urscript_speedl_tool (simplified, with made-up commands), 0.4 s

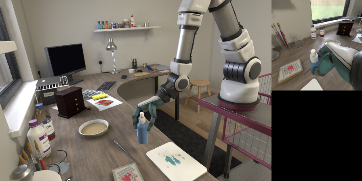R 2 353 574, -24 81 -54, -91 0 41, 35, tips 15 21 124, 21 71 125, 4 71 125, -12 65 122. Camera 1224, -2 32 95, 100 7 0

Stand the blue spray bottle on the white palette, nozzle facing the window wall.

speedl(in_tool([0.037, -0.072, 0.037, 0.59, 0.00, -0.81]), a=5)
rq_move(201)
set_thumb([0.004, 0.002, -0.002])
set_index([0.000, 0.000, 0.000])
set_middle([0.000, 0.000, 0.000])
set_ring([0.000, 0.000, 0.000])
